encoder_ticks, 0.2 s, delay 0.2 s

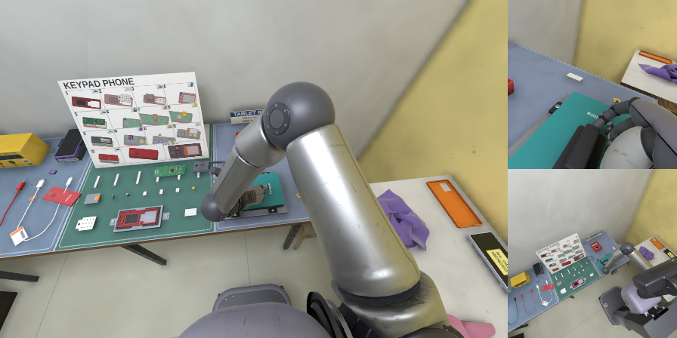R joints 119 -11 36 112 85 74 35, 439 -36 870, 57 1 -82, 2 -100 0, 35, tips 13 6 97, 13 70 98, 5 38 53, -9 36 47. Torso joints 780. Base. Camera 122 -8 1441, 57 -6 -82, -11 -99 0
3398,1921,2461,3328,3010,2889,2442,35,13,6,97,13,70,98,5,38,53,-9,36,47,780,0,0,2048

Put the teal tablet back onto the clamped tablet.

3381,1915,2456,3306,3019,2893,2445,20,13,16,97,14,62,96,5,37,53,-9,36,46,780,0,0,2048
